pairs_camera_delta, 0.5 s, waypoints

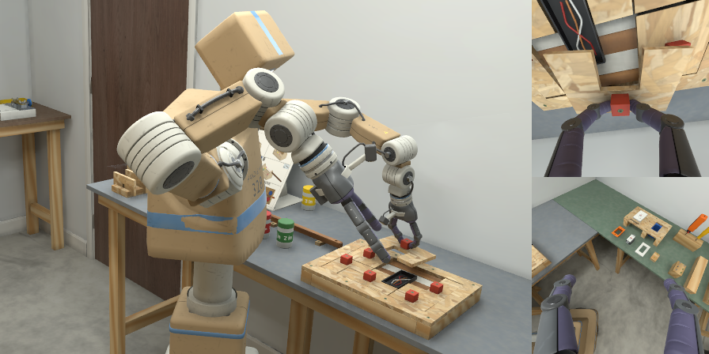R 185 101 1012, 62 77 14, -9 24 -97, 126, tips 0 -74 146, 0 74 147. L 411 191 1797, 21 84 50, -62 -28 73, 19, tips 0 18 145, 0 -18 145. Base. Camera 1675, 7 -95 -31

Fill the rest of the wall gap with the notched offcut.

R: position x=+0 y=+1 z=+0 rotation rx=+0.1 ry=-0.1 rz=+0.0 | L: position x=+15 y=+45 z=-36 rotation rx=+0.7 ry=-8.5 rz=-3.0 grip=-15 thumb thumb_x=+0 thumb_y=-23 thumb_z=-11 index index_x=+0 index_y=+32 index_z=-16 | base forward=+0 left=+0 turn_left=+0.0
